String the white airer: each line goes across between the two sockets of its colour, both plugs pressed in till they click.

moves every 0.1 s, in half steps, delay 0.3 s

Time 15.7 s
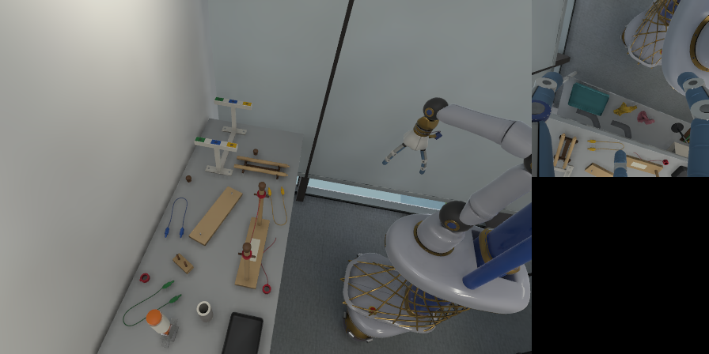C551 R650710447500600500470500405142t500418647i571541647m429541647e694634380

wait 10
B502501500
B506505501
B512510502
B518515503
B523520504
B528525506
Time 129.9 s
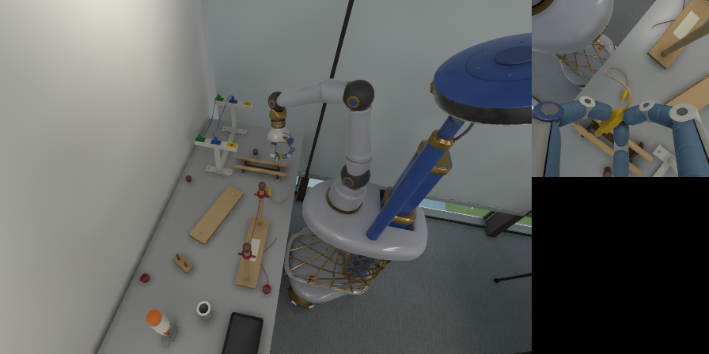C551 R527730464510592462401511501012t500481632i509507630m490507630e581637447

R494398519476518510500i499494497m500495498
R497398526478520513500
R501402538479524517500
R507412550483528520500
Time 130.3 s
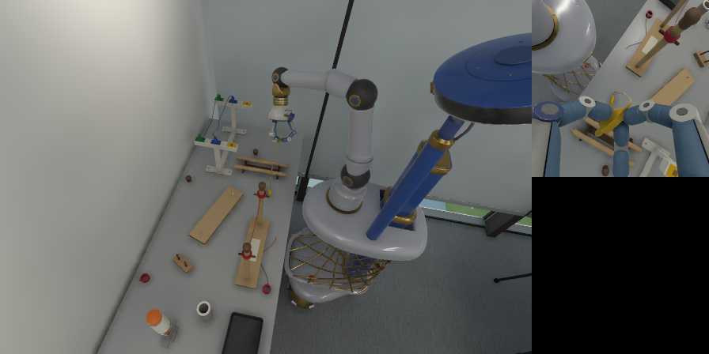C551 R525707466500584446401507511012t500481632i509507630m490507630e584636447

R512422565485532525500
R518440582492536529500
R523462593497540530500
R526484599500540531500
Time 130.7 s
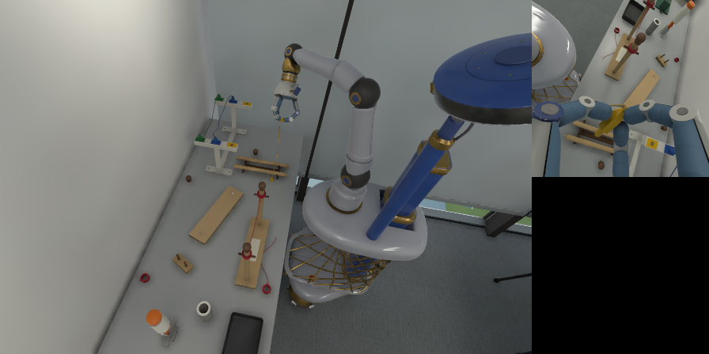C551 R525686474480575437404498528013t500481632i510506630m490507630e587636449

R527500600502540528500
R527518600503540525500
R524532595505538524500
R520548591504538522500
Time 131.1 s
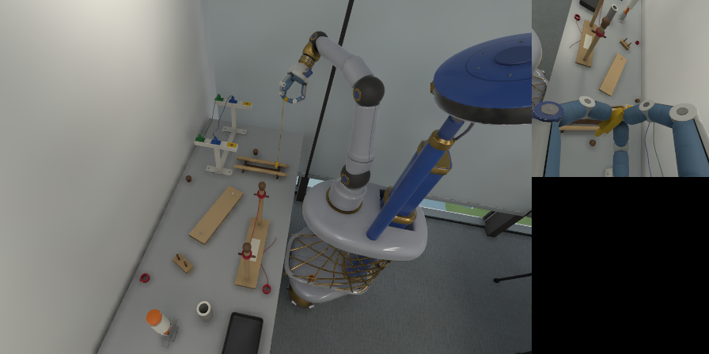C551 R529676493447565445418478553013t500481632i510506630m490507630e591636452

R511560581503536521500
R499576572500532518500
R484582559496528515500
R467584552493528512500
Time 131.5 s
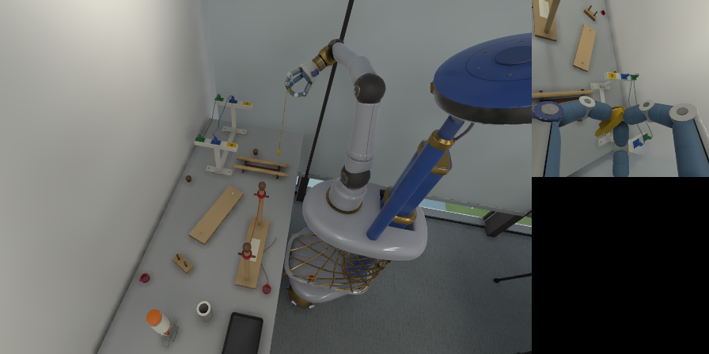C551 R534682515423554466442464573013t500481632i510506630m490507630e593637457

R453580550491526509500
R440572551489526505500
R431564554488526503500
R426556554487526504500
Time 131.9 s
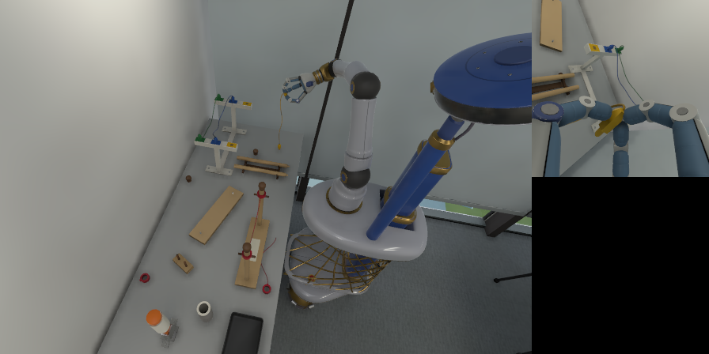C551 R530699530411543483464460584013t500481632i510506630m490507630e591641465

R425550557487526504500
R423546556488524503500
R421544557488524503500
R419542557487526504500
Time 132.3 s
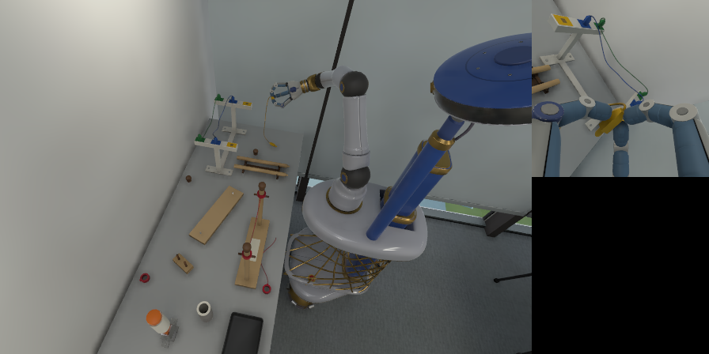C551 R517713542408538496483467593013t500481632i510506630m490507630e585647476

R421538557489524505500
R427532551491520504500
R436526542493516504500
R450518529495512503500
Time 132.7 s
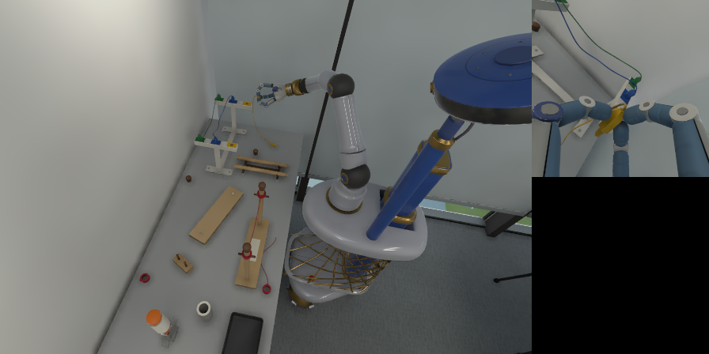C551 R500722556407536509500476597013t500481632i510506630m490507630e577656484

R467512518
R481506507
R492502502500502500500
hold
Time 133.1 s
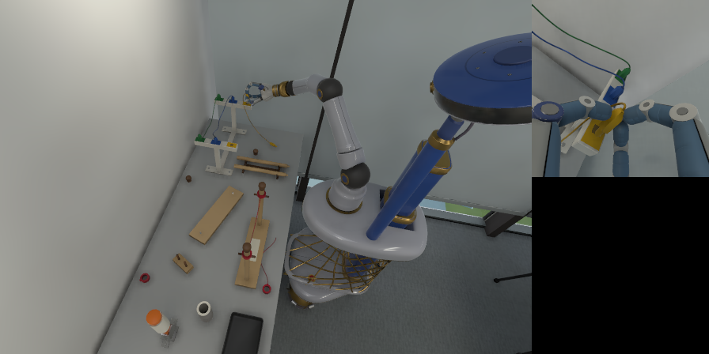C551 R487728566408534518512482598013t500481632i510506630m490507630e570664490

hold
hold
hold
hold
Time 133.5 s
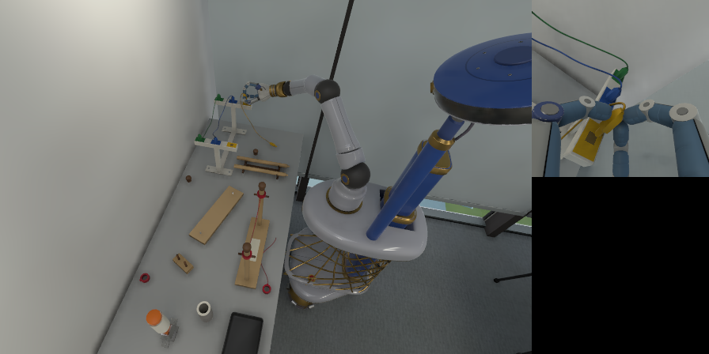C551 R485729568408534519513482597013t500481632i510506630m490507630e569666491

hold
hold
Ri499494498m499495499
hold
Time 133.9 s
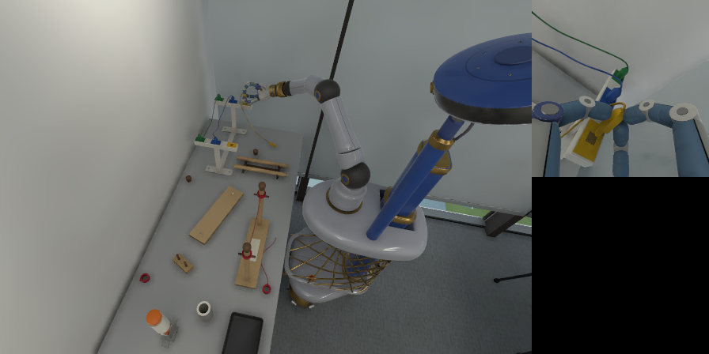C551 R485729567408534519514482597013t500481632i510506630m490507630e569666491

hold
hold
hold
hold
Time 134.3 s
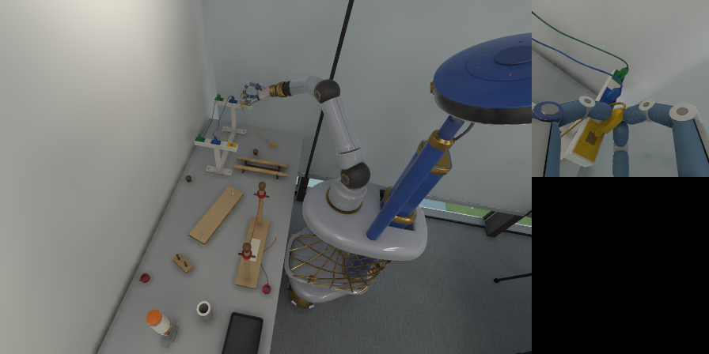C551 R485729567408534519513482597013t500481632i510506631m490506631e569666491

hold
hold
hold
hold
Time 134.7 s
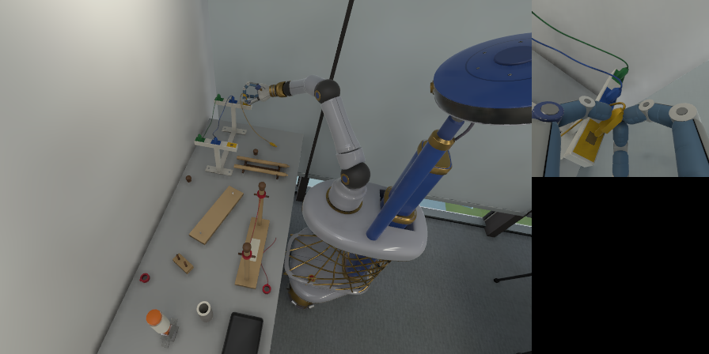C551 R485729567408534519513482597013t500481632i510506631m490506631e569666491

R500506500502498499500
R502512499504498498500
R503514501
R502510499
R500510500
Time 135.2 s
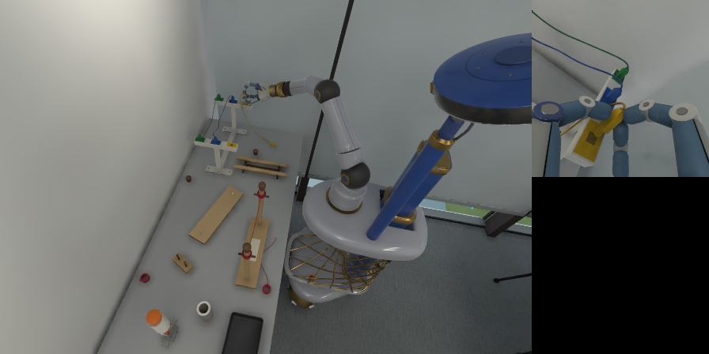C551 R485730567408534519513481597013t500481632i510506631m490506631e569666491

R500508500
R502504499
R506502499
R511500499
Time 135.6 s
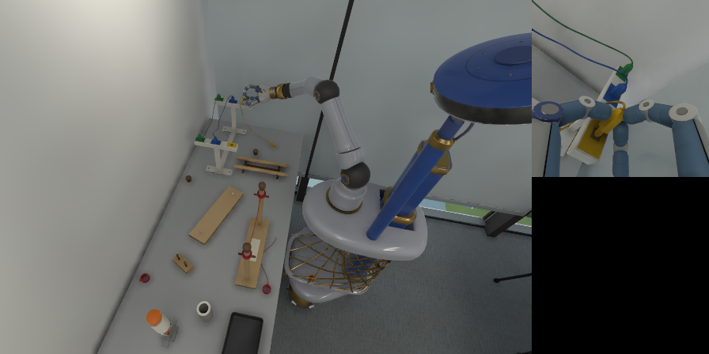C551 R485732567408534519512480597013t500481632i510506631m490506631e568667492

R513500498
R513500498
R511500499499500498500i498495497m502495497
R506500499498500492500
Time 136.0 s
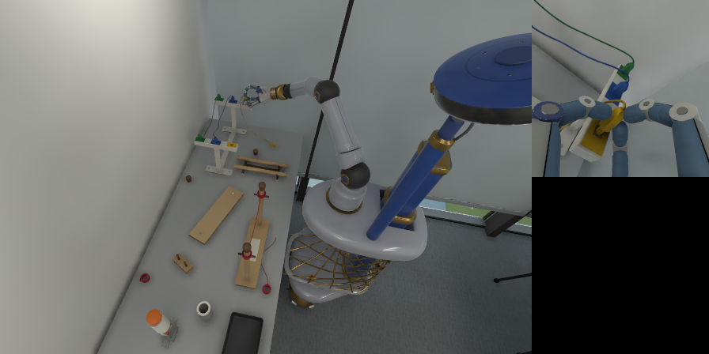C551 R486733567408534519512480597014t500480632i511506631m488506632e569667492

R503500501497500486500
R501500502499500489500m503494495
hold
hold
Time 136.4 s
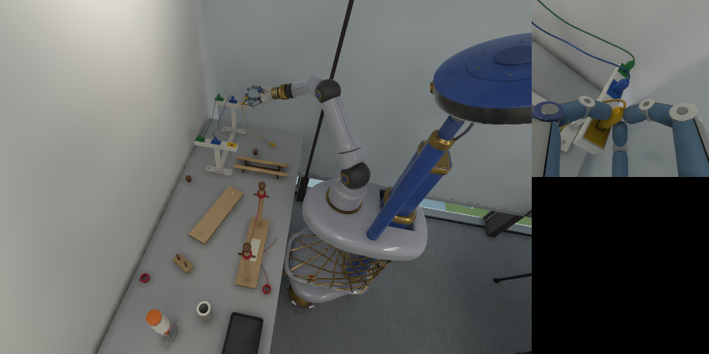C551 R488733567409536518512481597015t500480632i511506630m488507633e569666491

R504502500496500500500t500510494i497494497m506493494
R504504500491500500500t500515490i490490491m513489487
R504508500494500501500t500519486i484488486m518486481
R503510501496500500500t500519486i485488486
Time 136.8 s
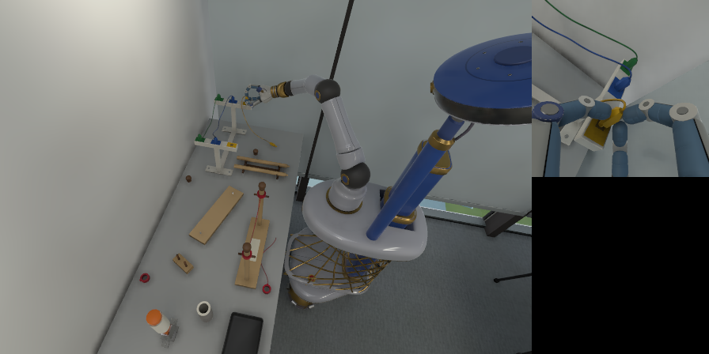C551 R488733567410541518511481597014t500480632i510506630m488506632e569665490

R504514503t500521486i484488486m513484485
R502518504t500519487i485488487m510484487
R502522504500500500500m509484488
R502522504
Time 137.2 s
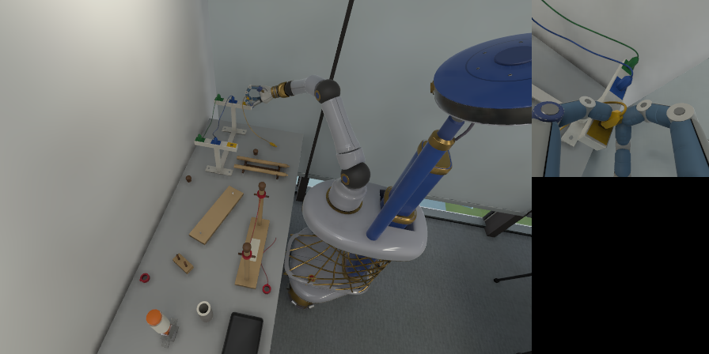C551 R488733567410541516511486598008t500481631i508504629m496507628e569666491

R504524503t500519488i482490483m513488485
R502524504
hold
R503524505
